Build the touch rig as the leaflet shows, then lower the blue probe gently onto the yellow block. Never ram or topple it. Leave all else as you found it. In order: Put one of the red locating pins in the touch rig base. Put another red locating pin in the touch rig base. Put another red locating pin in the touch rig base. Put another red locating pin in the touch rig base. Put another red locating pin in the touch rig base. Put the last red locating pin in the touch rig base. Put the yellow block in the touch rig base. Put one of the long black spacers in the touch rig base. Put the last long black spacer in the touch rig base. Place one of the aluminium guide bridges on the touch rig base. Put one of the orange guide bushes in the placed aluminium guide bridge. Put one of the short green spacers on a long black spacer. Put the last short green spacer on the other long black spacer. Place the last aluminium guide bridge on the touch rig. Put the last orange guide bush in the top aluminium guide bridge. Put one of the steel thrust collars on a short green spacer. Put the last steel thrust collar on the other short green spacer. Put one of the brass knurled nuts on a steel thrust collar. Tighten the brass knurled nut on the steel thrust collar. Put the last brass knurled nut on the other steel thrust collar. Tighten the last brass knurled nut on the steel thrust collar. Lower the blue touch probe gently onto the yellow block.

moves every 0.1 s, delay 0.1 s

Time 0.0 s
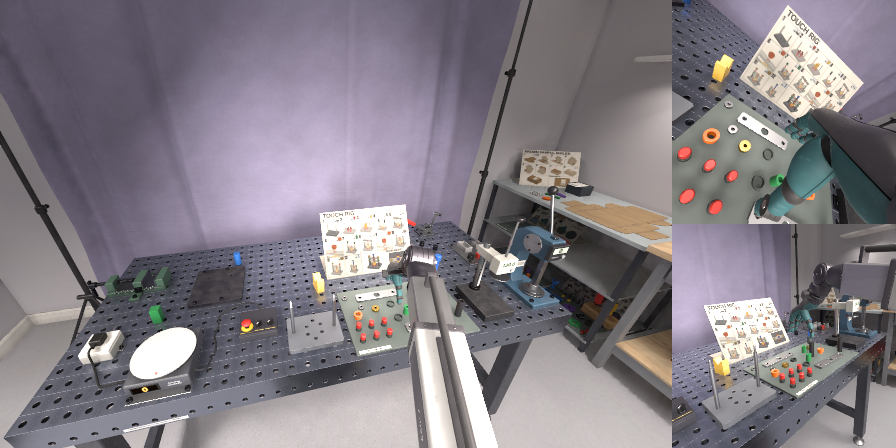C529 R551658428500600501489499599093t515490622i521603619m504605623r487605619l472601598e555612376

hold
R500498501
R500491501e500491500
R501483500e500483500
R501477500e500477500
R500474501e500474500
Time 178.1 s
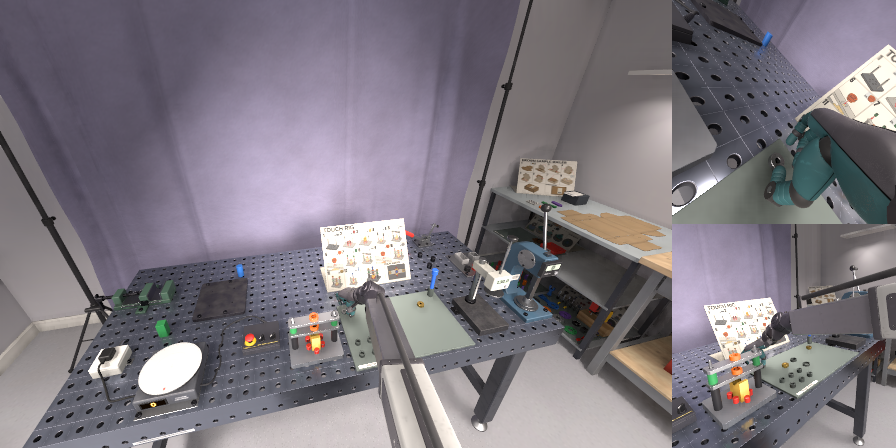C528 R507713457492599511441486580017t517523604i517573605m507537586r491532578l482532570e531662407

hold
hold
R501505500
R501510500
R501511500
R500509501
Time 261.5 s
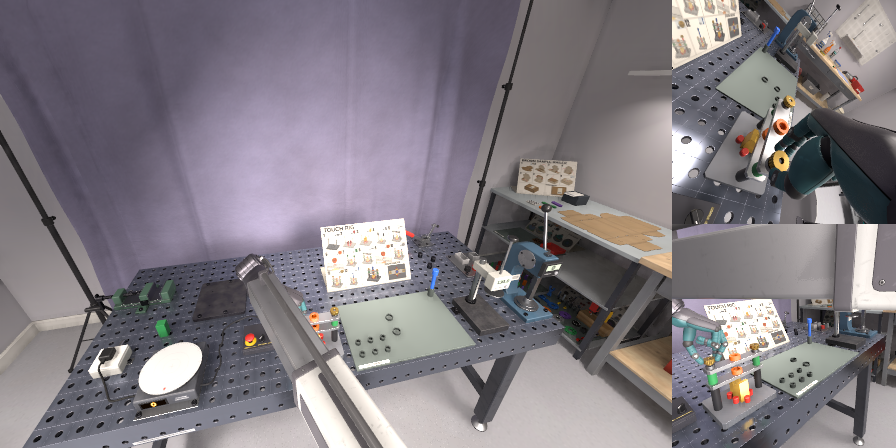C528 R462675413500600494600500501023t514526622i524563623m506564623r492529564l483531557e449626391

R502499500499500500500
hold
Rt501515496i499495499m500495498
Rt500505499i500498500m500498500r500500499
R502499500499496500500t500499500i500501500m500501500r500500501
R502499500499477500500r499500500
R501500500499457501500i500501500m500501500r500500499
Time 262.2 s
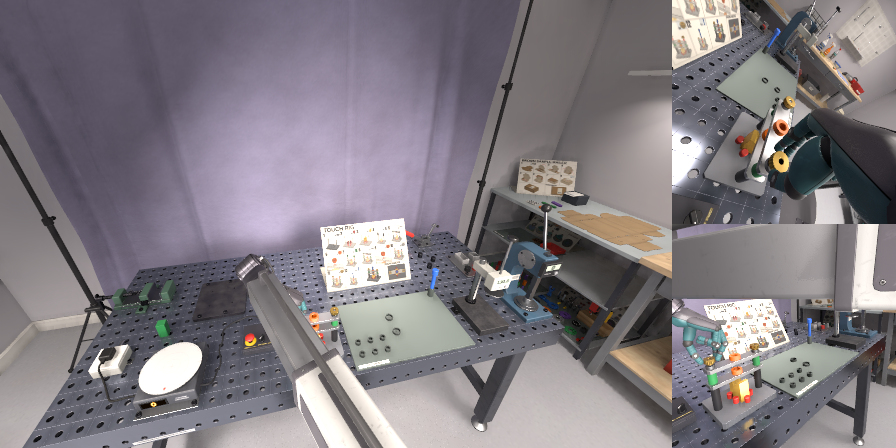C528 R462675414501600494599500515026t515523623i524563623m506565623r492528565l483531557e449626388

R500501499499447500500t500500499i500502500m500502500r500500499
R500501500499446500500t499499499i500504500m500504500
R501500500500446501500t499497499i500510500m500506500r500500503l500500504
R501500500500445501500i500508500r500501506
R500500499500444501500i500504500l500500509
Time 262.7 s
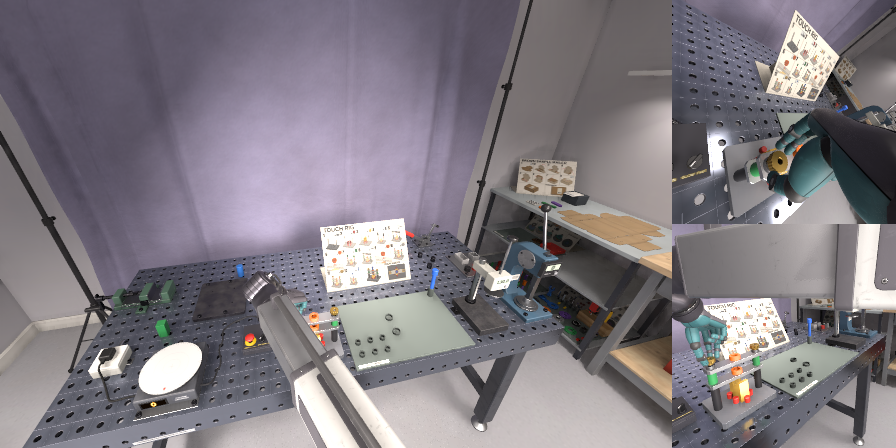C528 R462675414506600496549500587034t515521622i524570623m506570623r492528566l483531558e460626371

R500500499500445501500t500501500r499503506l500500505
R500500499500445502500t501503501m500501500r499502505l500500506
R500500500499446502500r499502504l500500505
R501500500500445502500
R501500500500445502500t500501500r500500502l500501502
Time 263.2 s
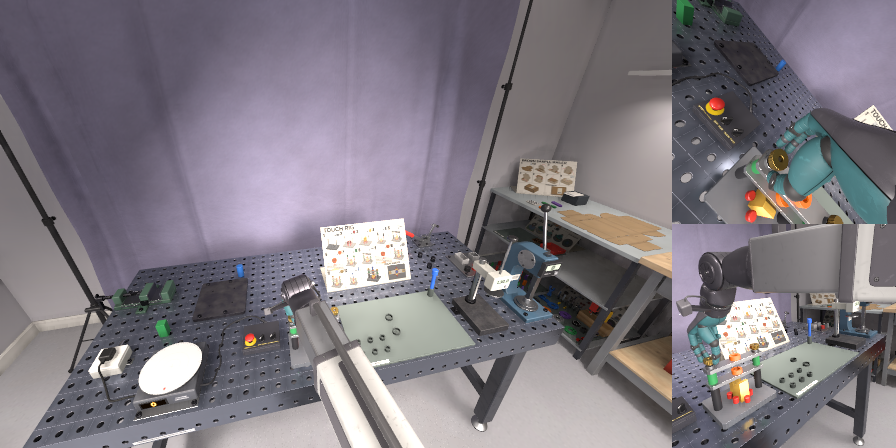C528 R461675413508600503450501587035t515522622i524572623m506572623r491531575l482531567e483626366

R501500500499445502500l500501502
R501499500499445502500r500500501
R502499500499446502500r500500501l500501502
R502499500499445502500
R502499501498444502500
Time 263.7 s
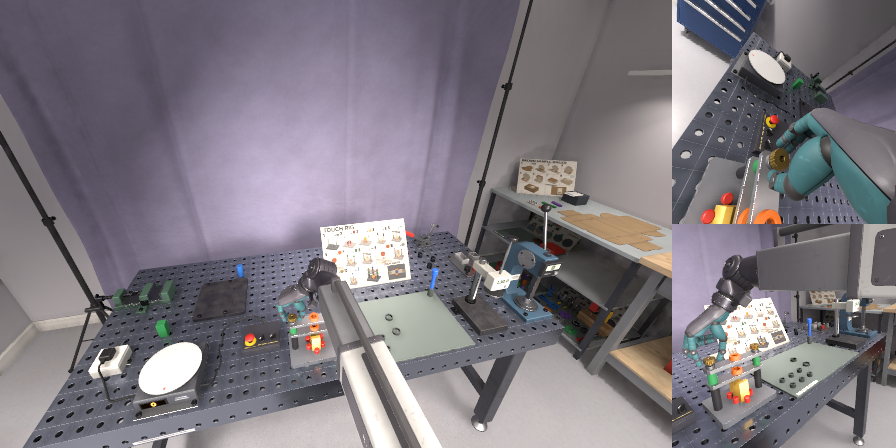C528 R461676413502600508400502503034t515523622i524572623m506573623r491532578l482532570e496626385

R501499501498445502500
R501499501498445501500
R502498501498449501500
R501498501498468501500
R500499501499488501500
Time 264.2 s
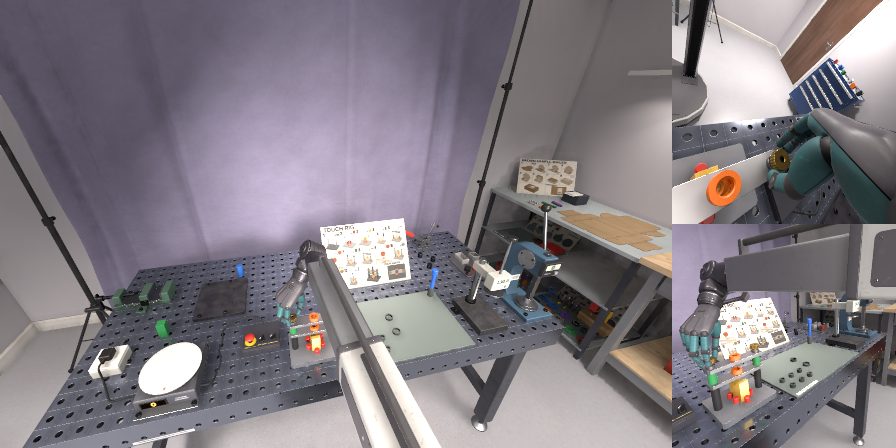C528 R462675412494600505441501419034t515523622i524572623m506573623r491532578l482532570e487626410

hold
hold
R501499500t500502500i500496500m500498500
Rt500506500i500493500m500495500
R501499501i500493500
R501500501t500501500i500492499m500495500
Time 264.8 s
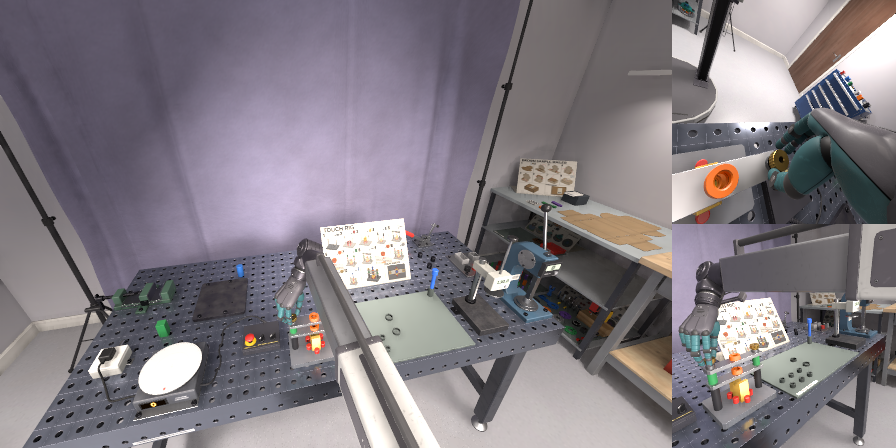C528 R462675412494600504445500417028t515525622i524567623m506569623r491532578l482532570e485626412

Ri500497500m500495500
Rm500495500
Rt500503499m500499500
R501500501500504500500t501511497i499494499m500497498r500499498l501500499
R501500501500523499500t501516495i499492498m500495497r500499496l502499496
R501500501500543499500t501515496m500494497
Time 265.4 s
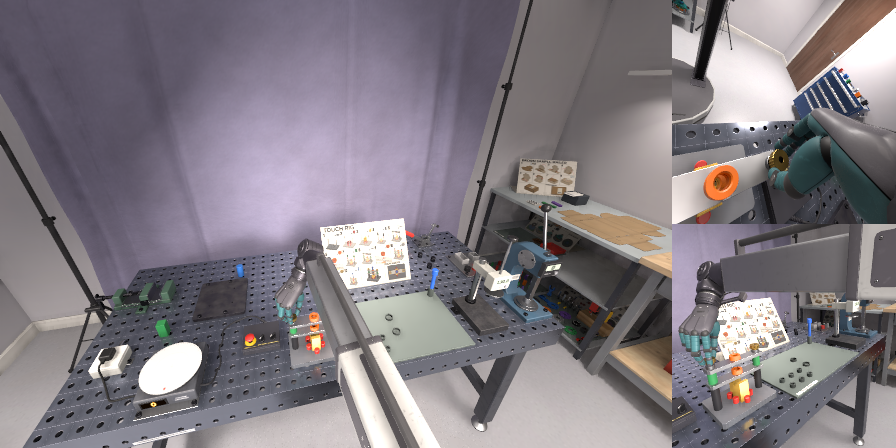C528 R461675413495600504439500421024t515526622i524565623m506566623r491531578l482532569e485626412

R500500501500551500500i498491498r500499496l502499496
R500500501501554501500t502515496i498490498m500492498r500499496l502499496
R500500501501554500500t502517494i498489497m500492497r500499496l501499496
R500500501501555500500t502518494i498488497m500492497r500499496l501499496
R500500502501554500500r500499496
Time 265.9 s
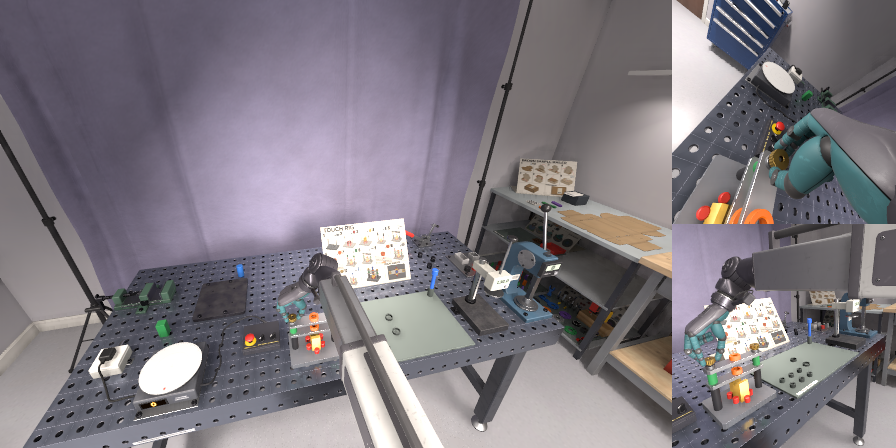C528 R461675413501600506400501508023t515527622i525564623m506565623r492530572l484530562e496626391

R501500502501554500500r500499496l500500498
R501500502502554499500
R501500502502554499500r500499496l500501498
R502500502501553499500
R502500503501553499500r500500496
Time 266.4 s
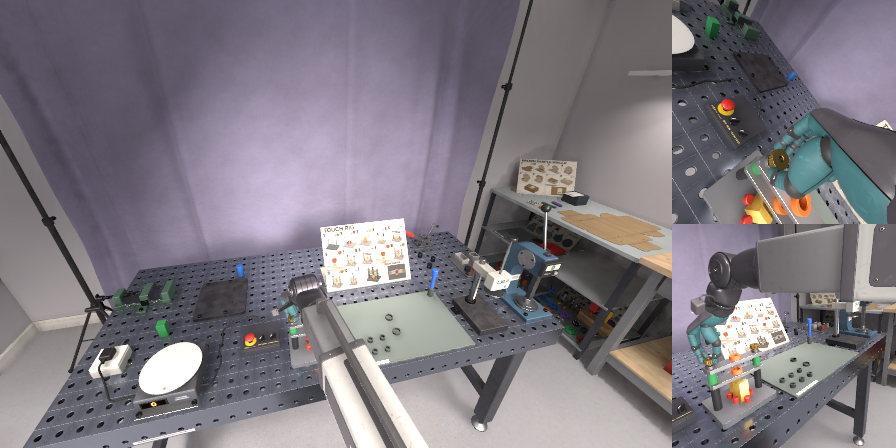C528 R461675413505600502456500590023t515527622i525564623m507565622r492528568l483530559e487626368

R502500503501554498500l500501499
R503500502501555498500
R503500502500554498500t502519494r500500497
R503500502500555499500
R503499502500554499500
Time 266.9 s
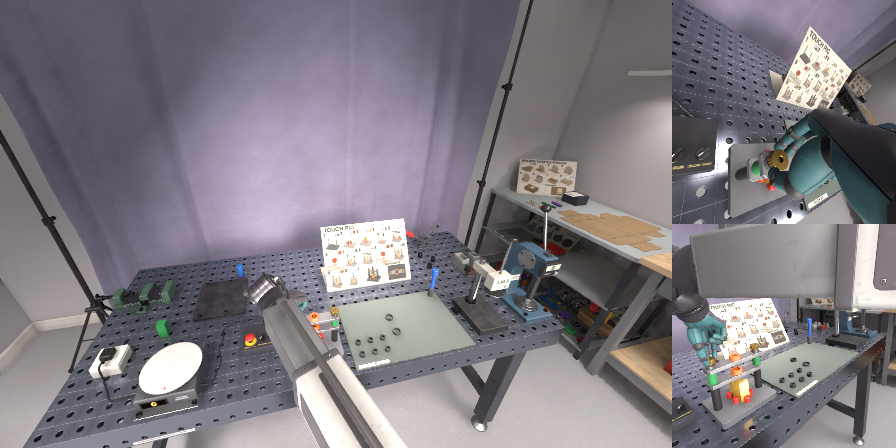C528 R462676413505600496553501585023t516526622i525563623m506564622r492528565l483531557e464626368

R503499501499555498500
R503500501498554498500
R503499501499550499500
R503499501499532499500
hold
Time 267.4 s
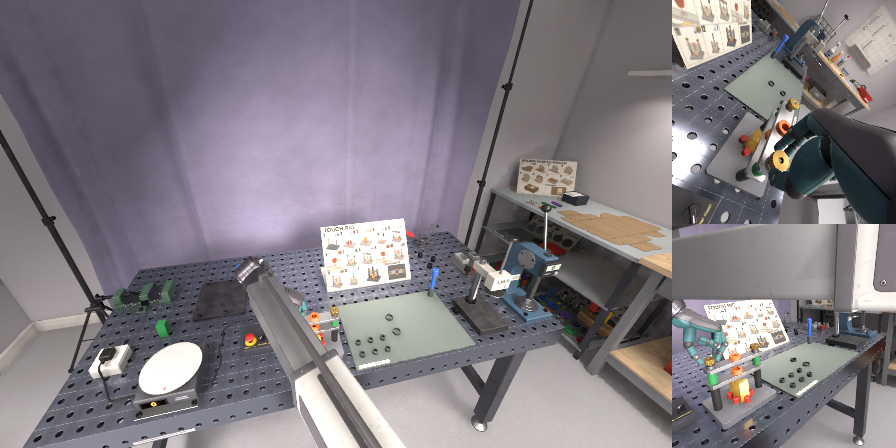C528 R462676413500600495600500505023t514526622i524562623m506564622r492528564l483531557e449626388

Ri498492498m499494498
hold
Rt504516496i499494499m500496499
R502498500t501505499i500498500m501499500r500500499
R502498500499497500500t500499500i501500500m501500500r500500499
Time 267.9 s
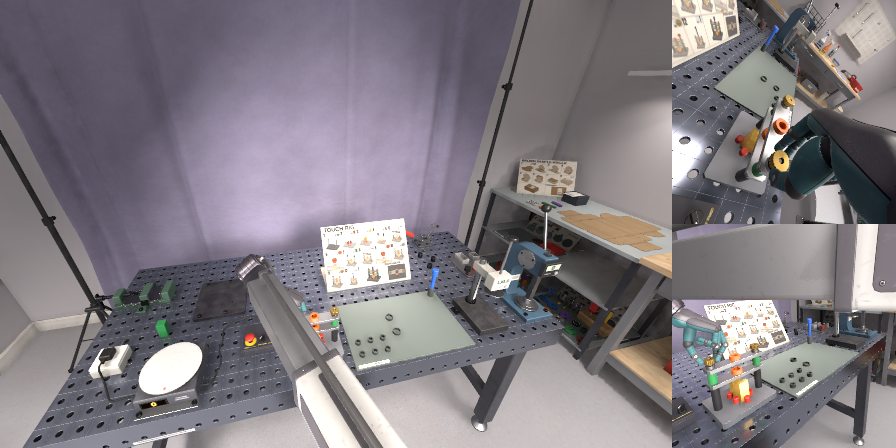C528 R462676413500600494600500501023t514525622i524563623m506564622r492528564l483531557e449626391

R502499501499477500500i500501500m500501500r499500500
R501500501499456500500r499500500
R500501500499447500500t500501500i500502500m500502500r500500499
R500501499499446501500t499499500i500503500m500504500r501500500
R500500499500446501500t499498499i500507500m500505500r500500503l500500504
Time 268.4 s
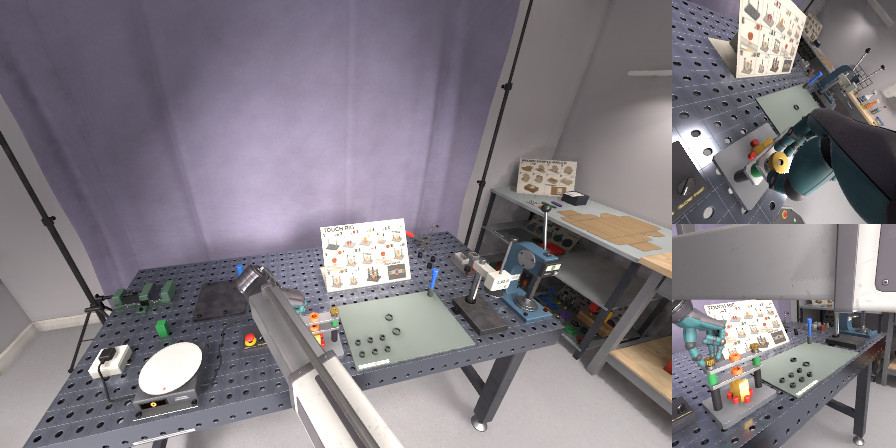C528 R462676414504600494579500561028t515522623i524564623m506566623r492528565l483531557e453626378

R500500500500445501500i500507500m500505500r500501506
R500500500500445501500t500500499r499501505l500500509
R500500499500445501500t501502500i499503500m500502500r499503506l500499507
R500500499500446501500r499501504l500500506
R501500499500446502500r500501503l500501504
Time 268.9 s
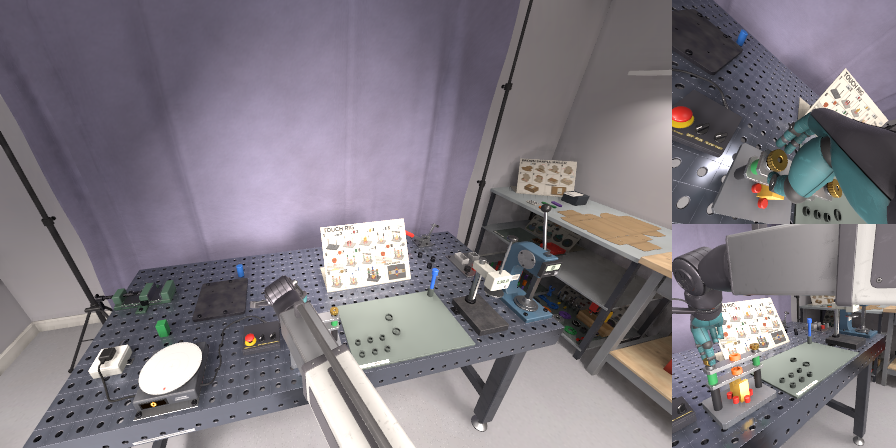C528 R462676413508600500489501599035t514521622i524572623m506572623r492530573l482530565e474626365

R501500499500445502500r500501503
R501500500500445502500r500501503l500501502
R501500500499445502500l500501502
R501500500499445502500r500500502l500501502
R501499500499445502500l500501502
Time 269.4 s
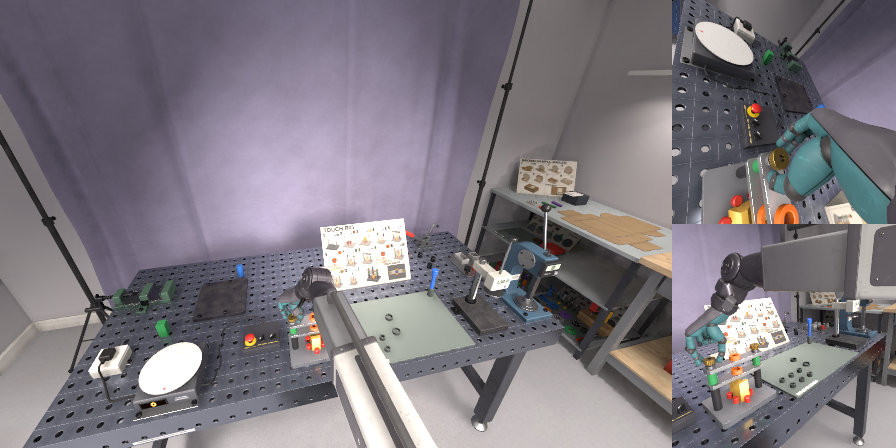C528 R461676413505600507409501542035t515522622i523572623m506572623r491531577l482532569e493626375

R501499500499445502500
R501499501498445502500
R501499501498445501500
R502499501499445501500
R502499501498449501500
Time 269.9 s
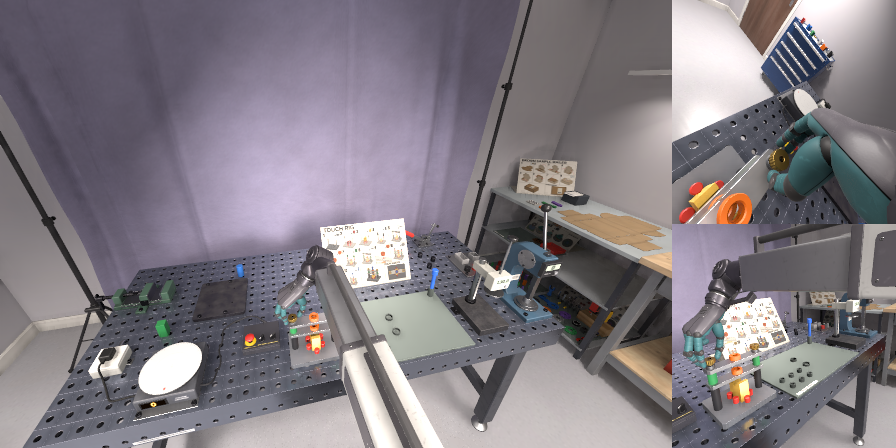C528 R462676412497600507417501444035t515522622i523572623m506572623r492531578l482532570e493626401

R501499501498468500500
R500499501499488500500
R501499500
hold
Rt500502500i500497500m500499500
Rt500505500i500493500m500496500
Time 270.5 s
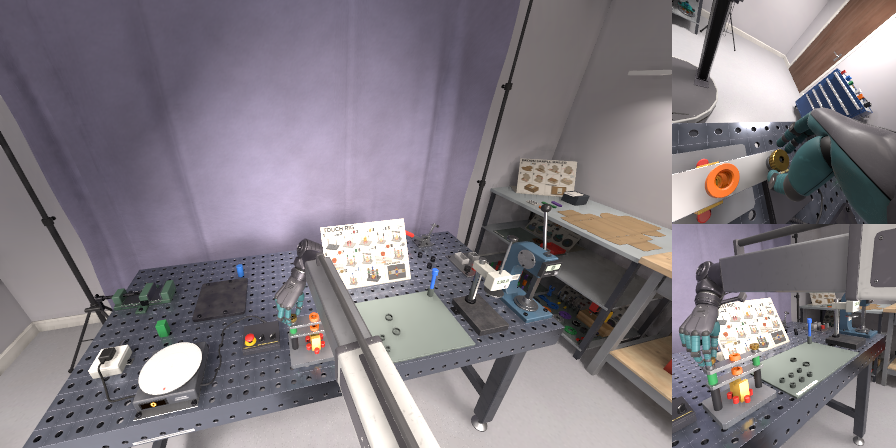C528 R462676412494600504445500417034t515523622i523572623m506572623r492531578l482532570e485626412

R501499500t500505500
Rt500505500i500493500m500496500
R501500501t500500499i500493499m500496500
Ri500498500m500496501
Rt500502499i500498499m500501500
Rt501510498i499495499m500498499r500500498l501500500
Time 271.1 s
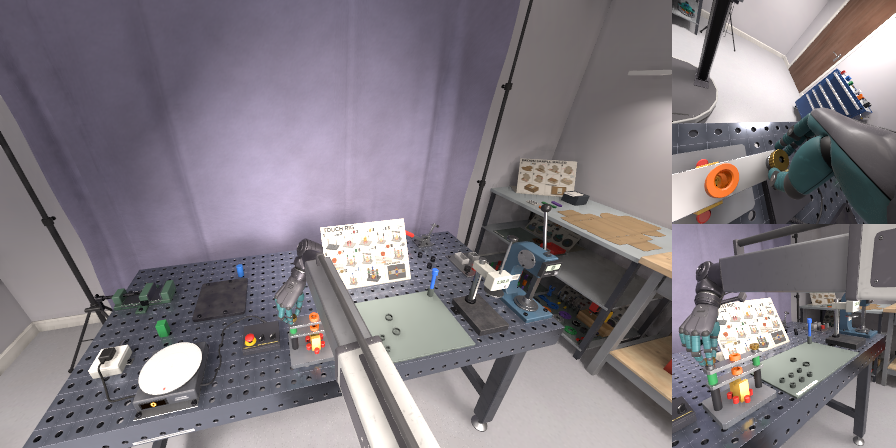C528 R462675412494600504445500417026t515525622i524565623m506567623r492531578l482532570e485626412

R501500501500504500500t501517496i499491498m500495497r500499496l501499497
R500500500500523500500t502520494i498488497m500491496l502499496
R500500500500543500500r500499496
R500500500500551500500t502518494r500499496l502499496
R500500501501553500500r500499496l501499496
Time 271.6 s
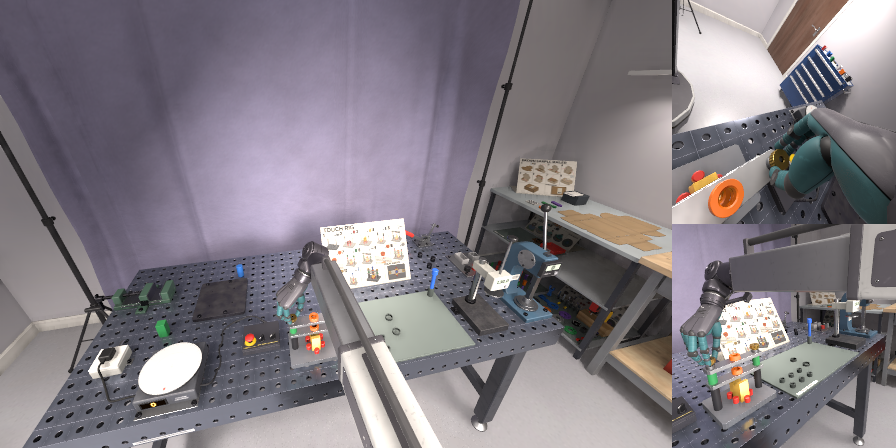C528 R461676412496600505420500440023t515528622i524564623m507566622r492531575l483531566e491626406

R500500502501554500500i498489498r500499496l501499496
R500500502501555500500m499493498r500499496l501499496
R500500502501554500500r500499496
R500501502501553500500r500499496l500500497
R501501503502554499500r500499496
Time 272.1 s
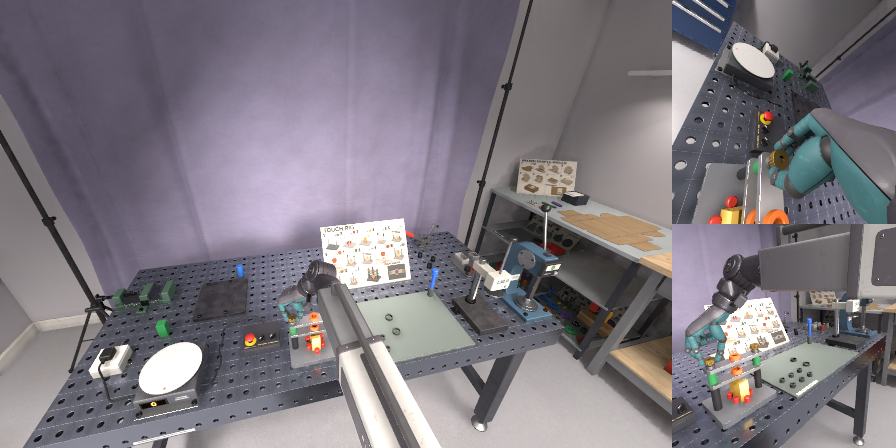C528 R461676413503600505407501537023t515527622i524564623m506566622r492529570l484530560e495626380

R502501503501554499500
R502501503501554500500r500500496l500501499
R503500503501554499500
R503500503501554498500
R503500503501554498500
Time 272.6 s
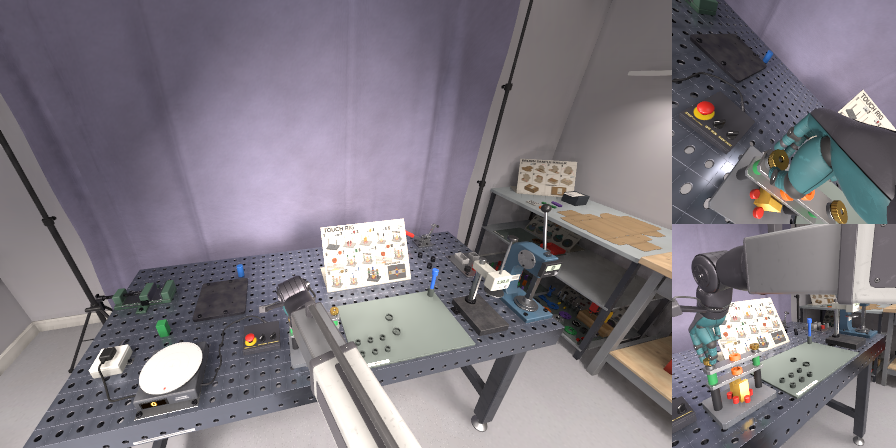C528 R461676413506600499494501600023t516527622i524564623m506565622r492528565l483531557e474626365

R504500502501554499500
R504500502500554499500
R504500501499554499500
R503500501499554499500
R503500501499555498500
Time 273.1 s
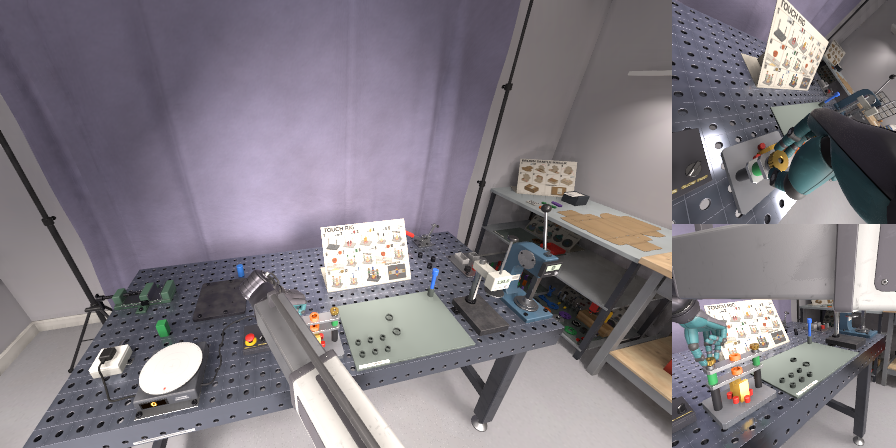C528 R462676413503600495576501565023t515526622i524563623m506564622r492528565l483531557e456626374

R503500500498551499500
R503499500498531499500
R503499500498511499500
Rt504520494i499492498m500496498r500501498
hold
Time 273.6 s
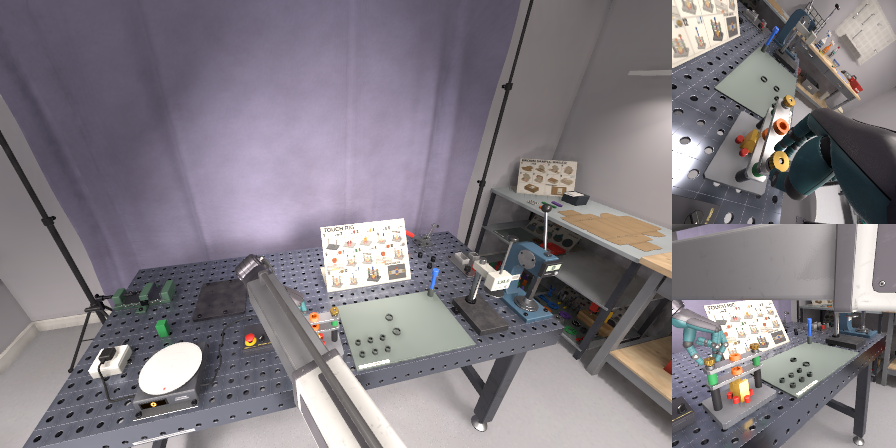C528 R462676413500600494600500501023t513526622i524562623m506564622r492528565l483531557e448626391

Rt503515496i499494499m500497499
R502499500t501505499i499498500m500499500r500499500
R502499500499496501500t499500500i499500500m500501500r500499501
R502499500499477501500t500499500i500501500
R501500500499457501500i500501500m500501500
R500501500499447500500t500501499i500502500m500502500
